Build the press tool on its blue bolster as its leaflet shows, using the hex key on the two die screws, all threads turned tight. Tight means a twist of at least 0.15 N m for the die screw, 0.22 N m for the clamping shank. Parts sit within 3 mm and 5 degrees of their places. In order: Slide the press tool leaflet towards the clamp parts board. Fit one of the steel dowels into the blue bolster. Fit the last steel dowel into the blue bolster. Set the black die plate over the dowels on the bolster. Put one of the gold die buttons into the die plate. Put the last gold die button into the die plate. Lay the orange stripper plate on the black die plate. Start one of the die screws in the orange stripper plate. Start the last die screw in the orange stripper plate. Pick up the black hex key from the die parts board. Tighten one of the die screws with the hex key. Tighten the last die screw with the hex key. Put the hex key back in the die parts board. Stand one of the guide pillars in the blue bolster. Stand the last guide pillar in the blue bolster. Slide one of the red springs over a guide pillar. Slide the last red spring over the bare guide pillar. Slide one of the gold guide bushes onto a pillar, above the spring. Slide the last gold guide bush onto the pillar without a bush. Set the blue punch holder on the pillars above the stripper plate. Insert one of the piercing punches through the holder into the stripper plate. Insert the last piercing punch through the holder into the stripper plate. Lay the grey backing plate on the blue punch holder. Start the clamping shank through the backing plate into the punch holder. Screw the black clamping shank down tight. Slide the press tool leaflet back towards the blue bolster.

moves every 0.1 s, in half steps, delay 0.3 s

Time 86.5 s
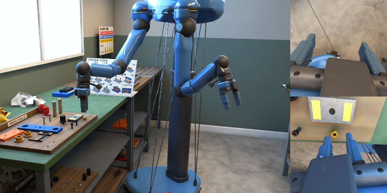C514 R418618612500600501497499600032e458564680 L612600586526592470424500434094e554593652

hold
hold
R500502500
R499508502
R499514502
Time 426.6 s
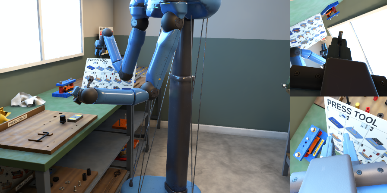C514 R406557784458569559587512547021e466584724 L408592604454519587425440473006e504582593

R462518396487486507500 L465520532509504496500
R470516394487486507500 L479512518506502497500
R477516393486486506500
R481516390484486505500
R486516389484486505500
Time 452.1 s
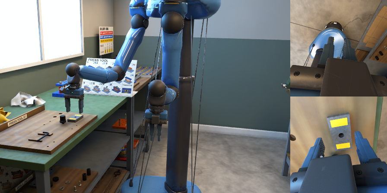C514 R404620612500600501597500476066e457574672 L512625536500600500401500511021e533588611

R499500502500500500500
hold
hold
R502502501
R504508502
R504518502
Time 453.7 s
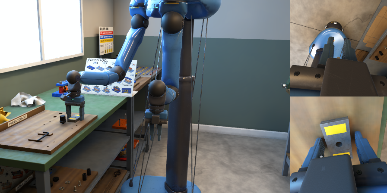C514 R405629612500600500597500475066e457574672 L512625536500600500401500511021e533588611

R500498500500500500490
R500498500500500500490
R500498500500500500490
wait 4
R502488501
R500474504
R492454519499500502500
R485438537
R478440563496500503500
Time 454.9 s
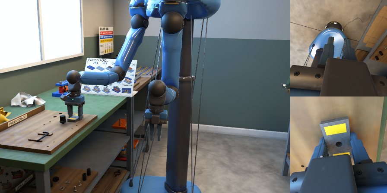C514 R405628612500600500597500475048e457574672 L512625536500600500401500511021e533588611

R470452583495500504500
R467468593494500508500
R463476596494500511500
R462480598496500512500
R463482596497500510500
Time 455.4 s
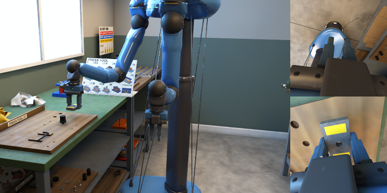C514 R400615625498600498597502475048e458577679 L512625536500600500401500511021e533588611

R465484597498500508500
R464484599500500509500
R464482599503500508500
R464482599503500506500
R464482599503500506500
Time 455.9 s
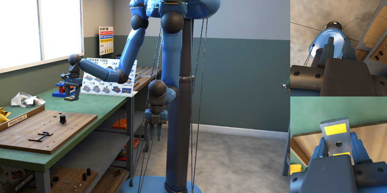C514 R390610652489599493596509475048e461582692 L512625536500600500401500511021e533588611

R464482599503500506500
R464482599503500506500
R464482599504500505500
R464482599507500504500
R466482600507500504500
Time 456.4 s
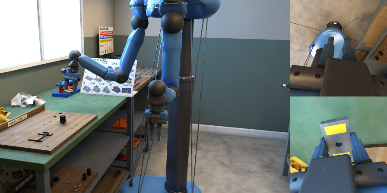C514 R380606679482598495596516476048e460583701 L512625536500600500401500511021e533588611

R467480598505500503500
R467480598504502500500
R467482598505502498500
R466482600505500498500
R467482598505500498500
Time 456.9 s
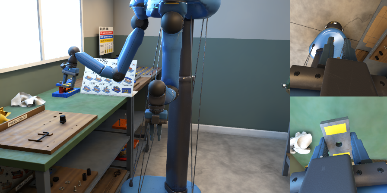C514 R370602707479598500595520477048e454581708 L512625537500600500401500511021e533588611

R467482598505500496500
R469480597502500492500
R469480597500500491500
R469482597499500488500
R470484595499500484500
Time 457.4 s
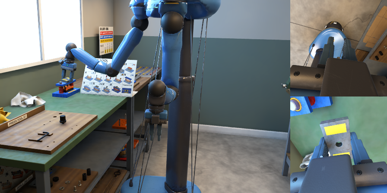C514 R361599734483598504596518477048e442575718 L512625537500600500401500511021e533588611

R470488595497500485500
R471498593497500489500
R474516579497500492500
R480532560
R489532533501500498500
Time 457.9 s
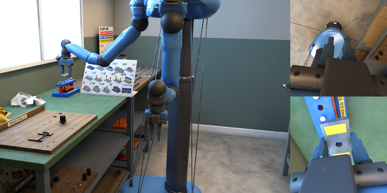C514 R352596761496600502597505477048e427559732 L512625537500600500401500511021e533588611

R497522510
R499510497500500500500
hold
hold
hold
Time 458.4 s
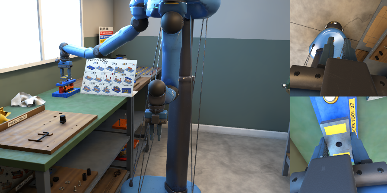C514 R348603776500600501597500477048e420547741 L512625537500600500401500511021e533588611

R503500499
R503506499
R501508498
R501506498
R501504498
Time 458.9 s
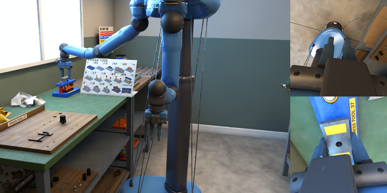C514 R348604775500600500597500477048e420547741 L512625537500600500401500511021e533588611

hold
R502498501
R502498501
R500498500
R501498498
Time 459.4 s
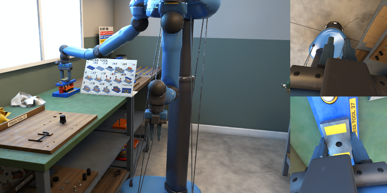C514 R348607775500600500597500477048e420547741 L512625537500600500401500511021e533588611

hold
hold
hold
hold
hold
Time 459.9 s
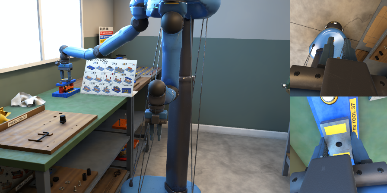C514 R348608775500600500597500477048e420547741 L512625537500600500401500511021e533588611

hold
hold
R502498501
R503502499
R501502498
R501502498500500500510
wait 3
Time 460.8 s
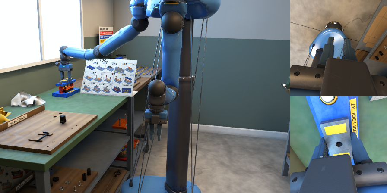C514 R348609775500600500597500477048e421547741 L512625537500600500401500511021e533588611

hold
hold
hold
R500502500
hold
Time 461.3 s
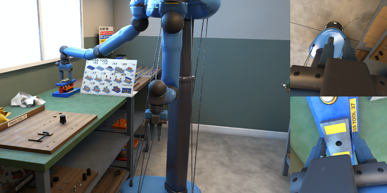C514 R348608775500600501597500477058e420547741 L512625536500600500401500511021e533588611

hold
hold
R502486501
R501472498
R503454486502494501500
R508442468501488503500
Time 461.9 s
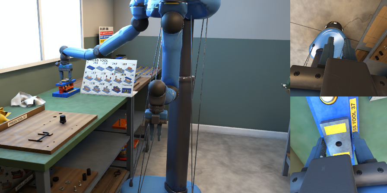C514 R348609775500600500597500477058e420547741 L512625537500600500401500511021e533588611

R515448438502480505500
R521466412504472509500
R523484401506468510500
R523496401505466512500
R522502403506466514500
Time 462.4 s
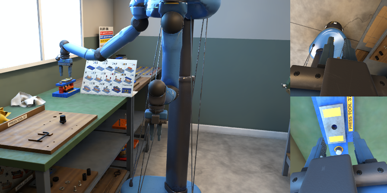C514 R350597768497600502599503486058e424554736 L512625537500600500401500511021e533588611

R522506403506468514500
R521506400503466511500
R523506397503466508482
R524506395502466505500
R525506396503466504500
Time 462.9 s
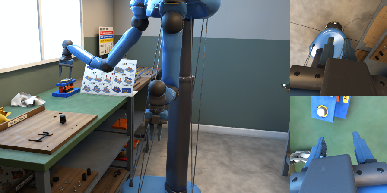C514 R356595741484599505597515517058e436570721 L512625536500600500401500511021e533588611

R525506396503466504500
R525506396501466503500
R526506394502464501500
R526506394502466501500
R526504394502466501500
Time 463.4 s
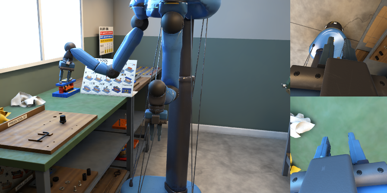C514 R362597712477597502585520548040e446577709 L512625536500600500401500511021e533588611

R527506397501466498500
R527506397501466498500
R526506394501464498500
R526506394502464496500
R527504397503466495500
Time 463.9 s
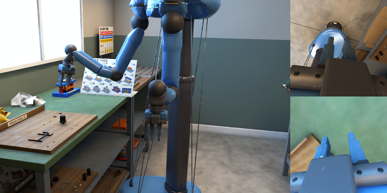C514 R369598682477597496565519574040e452580700 L512625536500600500401500511021e533588611

R530504396503466495500
R528506395504466497500
R527506397505466496500
R529506398505466494500
R529506398506466492500
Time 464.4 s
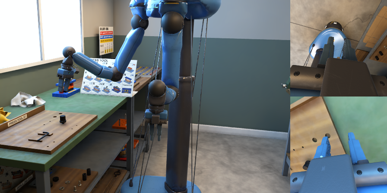C514 R377600653482598492537514592040e452578690 L512625536500600500401500511021e533588611

R528506399506466492500
R529504402507466490500
R530508405508466489500
R528514404509468491500
R527524406507468495500
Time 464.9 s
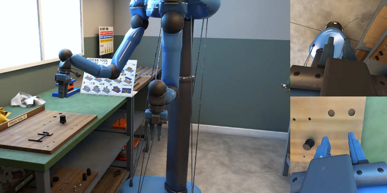C514 R385602625491599494506507600040e448572675 L512625536500600500401500511021e533588611

R522536419505472496500
R516546440502480496500
R509542466498488499500
R502530488
R500514500
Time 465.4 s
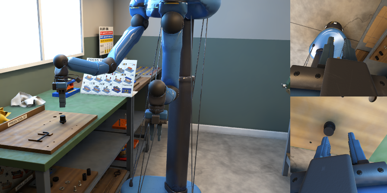C514 R392608599499600501476499597040e445559658 L512625536500600500401500511021e533588611

R499504502500500500500
hold
hold
hold
hold
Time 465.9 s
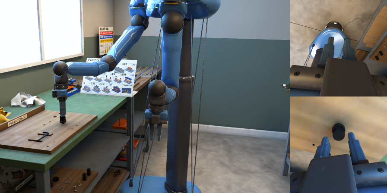C514 R393615594500600500471500596040e445556655 L512625537500600500401500511021e533588611

R499500502
hold
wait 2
R498506499
R496516500
R497526501
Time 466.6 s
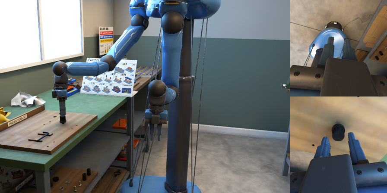C514 R393615595500600500471500596040e445556655 L512625536500600500401500511021e533588611

R500534500
R500530500
R500520500
hold
R500502500
